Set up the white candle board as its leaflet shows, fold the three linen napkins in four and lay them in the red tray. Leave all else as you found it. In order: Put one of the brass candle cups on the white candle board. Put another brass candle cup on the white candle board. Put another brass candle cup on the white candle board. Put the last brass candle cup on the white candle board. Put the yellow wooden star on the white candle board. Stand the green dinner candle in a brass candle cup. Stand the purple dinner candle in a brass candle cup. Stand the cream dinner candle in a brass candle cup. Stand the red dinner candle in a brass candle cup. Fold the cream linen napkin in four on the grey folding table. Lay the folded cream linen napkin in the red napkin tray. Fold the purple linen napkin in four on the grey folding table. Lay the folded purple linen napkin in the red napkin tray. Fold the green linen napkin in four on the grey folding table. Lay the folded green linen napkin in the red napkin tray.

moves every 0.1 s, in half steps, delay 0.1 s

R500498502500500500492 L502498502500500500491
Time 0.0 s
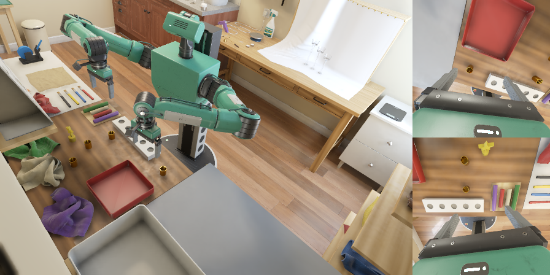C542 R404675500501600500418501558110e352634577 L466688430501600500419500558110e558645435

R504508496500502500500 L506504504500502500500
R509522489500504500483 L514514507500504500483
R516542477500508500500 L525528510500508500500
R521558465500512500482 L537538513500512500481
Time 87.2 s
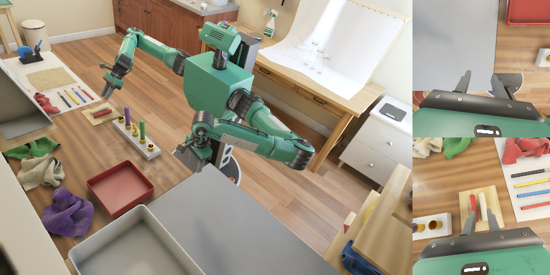C542 R389710537456578456430500571026e411670654 L516691416500600500444500583048e607655412

R500546504
R500530502
R502514502
hold
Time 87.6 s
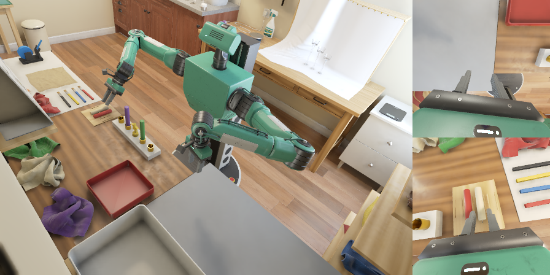C542 R389720538454576454430500571026e412673656 L516691416500600500444500583048e607655412

hold
R502498500
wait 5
R502498500
hold
hold
hold
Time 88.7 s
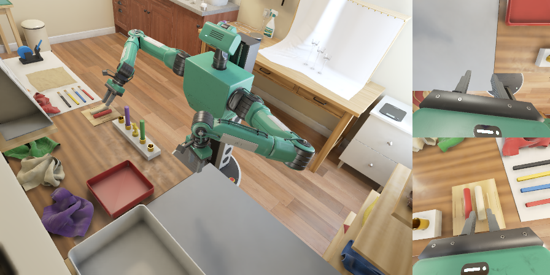C542 R389721538455577455430500571026e412673656 L516691416500600500444500583048e607655412

R502500500
R502504500
R500508500
R500508500
R500508500
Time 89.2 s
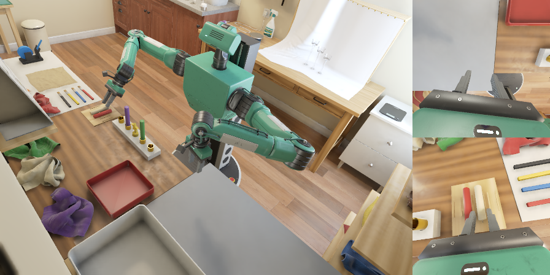C542 R389722538454577455430500571026e412673656 L516691416500600500444500583048e607655412

R502510498
R502510498
R500510500
R498508500
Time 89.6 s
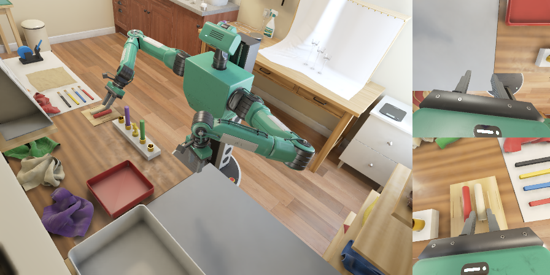C542 R389725537454577455430500571026e411673655 L516691416500600500444500583048e607655412

R500508498
R500508498
R498508500
R498508500
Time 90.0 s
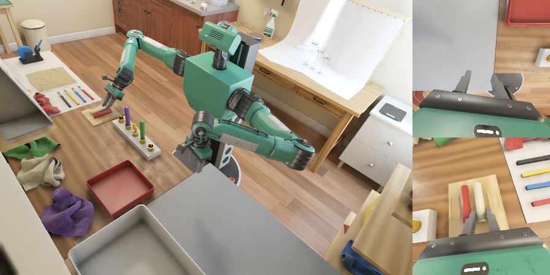C542 R388727537454577455430500571026e411673654 L516691416500600500444500583048e607655412

hold
R502502500
hold
hold
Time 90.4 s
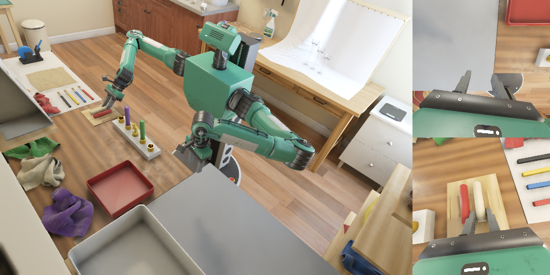C542 R388728537454577455430500571026e410673654 L516691416500600500444500583048e607655412

R500498500500500500492
hold
R500498500500500500492
hold
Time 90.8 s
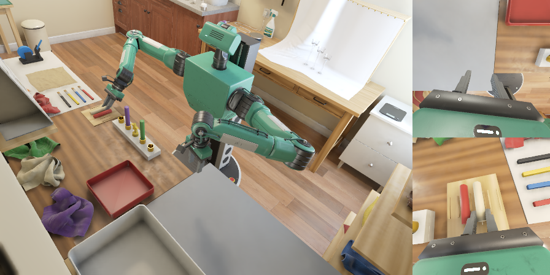C542 R388728537455577455430500571020e410673654 L516691416500600500444500583048e607655412

R502498502
hold
hold
R502480500
R500458500
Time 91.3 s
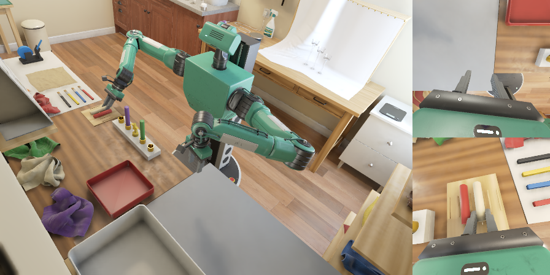C542 R388728537455577455430500571020e410673654 L516691416500600500444500583048e607655412

R500438498
R502426494502500500500
R505436490507502492500e486472477
R507454486511504485500
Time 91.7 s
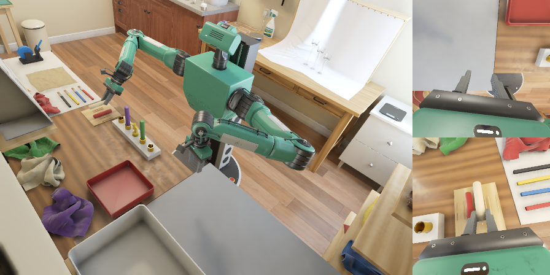C542 R388716536455577455430500571020e410672654 L516691416500600500444500583048e607655412

R509466487515506481500
R511476489520506477500
R511480489520508475500
R513482489520508473500
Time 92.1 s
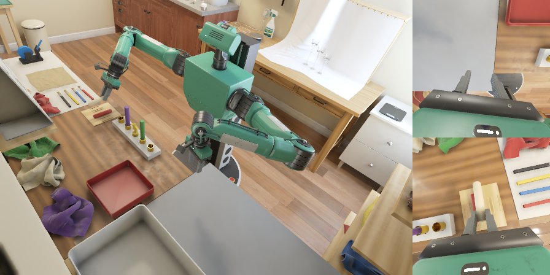C542 R390708533465587466433502574020e405664645 L516691416500600500444500583048e607655412

R513480487520508475500
R513480485520508475500
R513480485520508475500
R513480485520506475500
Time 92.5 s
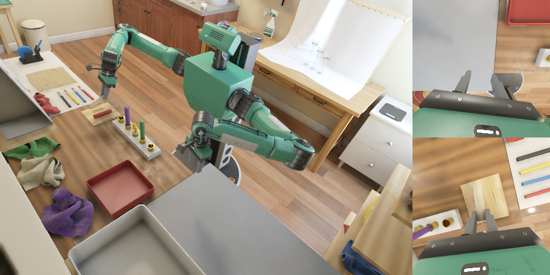C542 R392704530482597482438503578020e400658633 L516691416500600500444500583048e607655412

R515480487520506475500
R515480487520508475500
R515480487520508475500
R517482487520508475500
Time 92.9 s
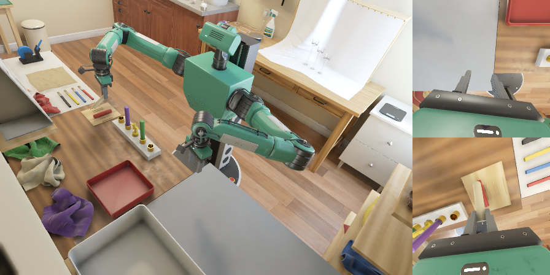C542 R395700526501600497443503582020e397653621 L516691416500600500444500583048e607655412

R517484487520508475500e492484445
R517484485520508475500e494484445
R519482483516508473500e494492445
R522480480514508471500e496496452
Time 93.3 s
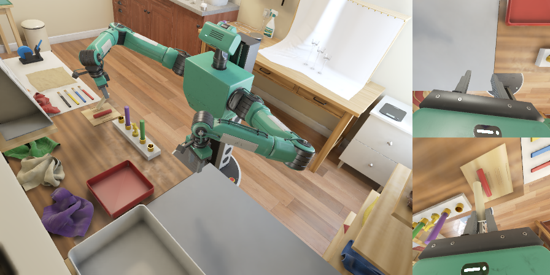C542 R399697523520597512449500586020e395649609 L516691416500600500444500583048e607655412

R524480478514508473500
R526482478514510473500
R526486478514510471500
R526486480512510471500
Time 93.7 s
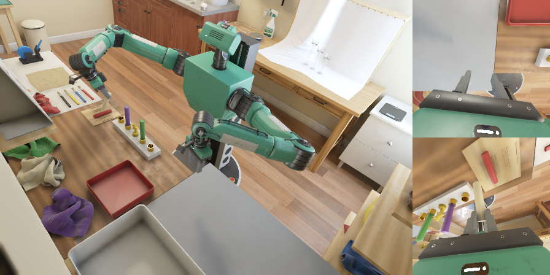C542 R404693518542589520455501589020e395649599 L516691416500600500444500583048e607655412

R526488480512510471500
R526486480514510471500
R525488482514510473500
R529492484512510475500
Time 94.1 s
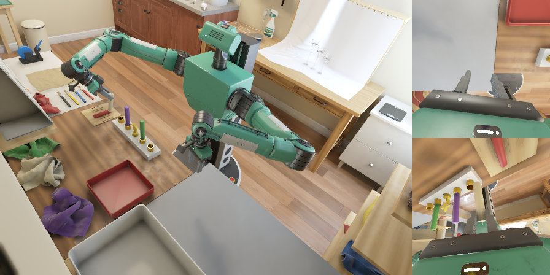C542 R409690513562574525462501593020e394652591 L516691416500600500444500583048e607655412

R543500489507506482500e499508482
R551508492e501500490
R536516495
R516520499
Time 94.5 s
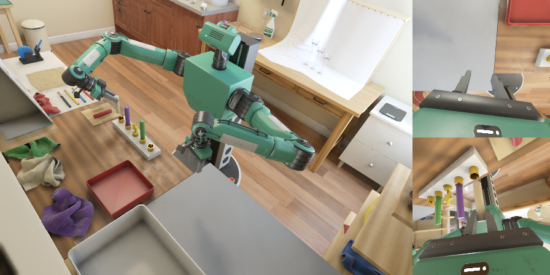C542 R418690509572564526467500594020e394653588 L516691416500600500444500583048e607655412

R502514502
hold
hold
R502498502
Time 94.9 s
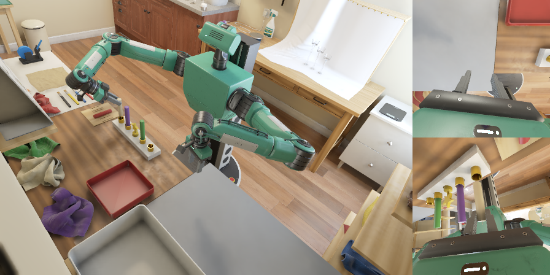C542 R419693509572564525467500594020e393655588 L516691416500600500444500583048e607655412

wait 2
R502502502
R502506502
R500508502
R500510502
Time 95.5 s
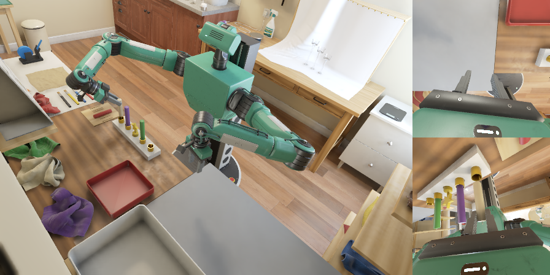C542 R420694509572564525467500594020e393655588 L516691416500600500444500583048e607655412

R502510502
R502510504
R500510504
R500510502
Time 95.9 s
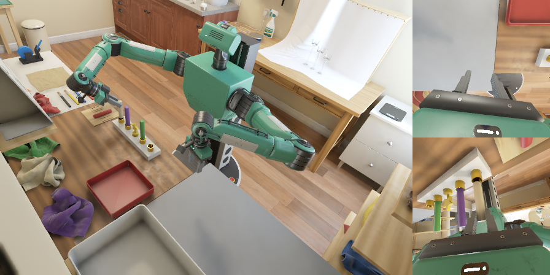C542 R420697509572564525467500594020e393656588 L516691416500600500444500583048e607655412

R502508500
R502508502
R502510502
R500510502
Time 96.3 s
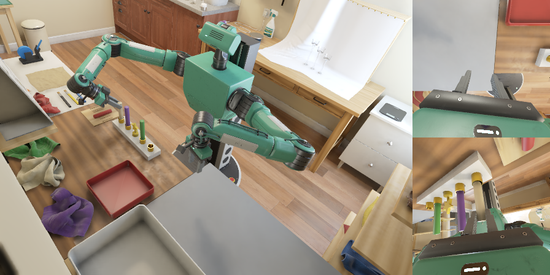C542 R420699509572564525467500594020e393657588 L516691416500600500444500583048e607655412

R502498502
R502496502
hold
hold
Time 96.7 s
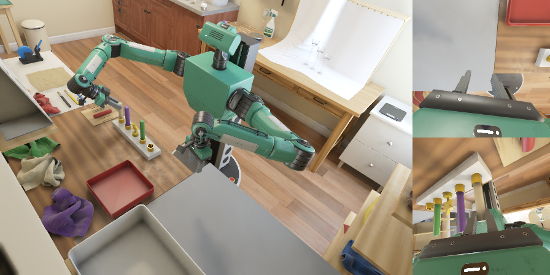C542 R420700509572564525467500594020e393658588 L516691416500600500444500583048e607655412

hold
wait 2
R502504500
R502510500
R500512502
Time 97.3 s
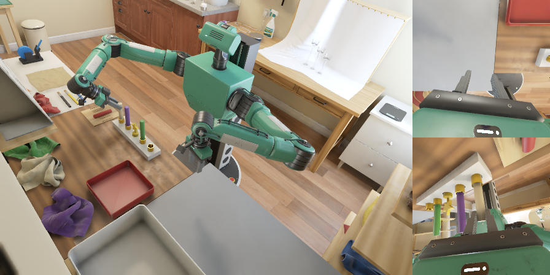C542 R420700509572564525467500594020e393658588 L516691416500600500444500583048e607655412

R500514502
R502514502
R502512502
R502512502
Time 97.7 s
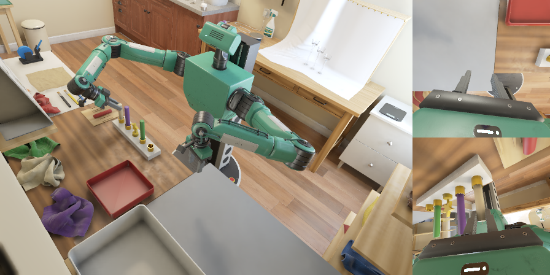C542 R419702509572564526467500594020e393659587 L516691416500600500444500583048e607655412

R502512502
R502512502
R502512502
R502512502
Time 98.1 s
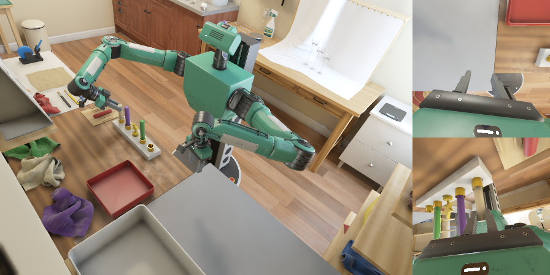C542 R419703509572564526467500594020e393660587 L516691416500600500444500583048e607655412

R502512502
R502512502
R502512502
R502512502
